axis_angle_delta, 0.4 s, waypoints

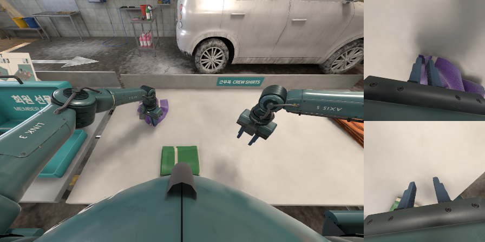R 403 -262 956, 1 0 -100, -70 -71 -1, 39. L 597 162 836, 0 1 -100, 48 88 1, 14. Base. Head 0 48. Camera 108 0 1392, 67 0 -74, 0 -100 0

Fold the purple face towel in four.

right position: 0.0 0.0 0.0
left position: -0.1 -0.2 0.1; gripper: 0.7
base: 0.0 0.0 0.0
head: -0.1 0.0
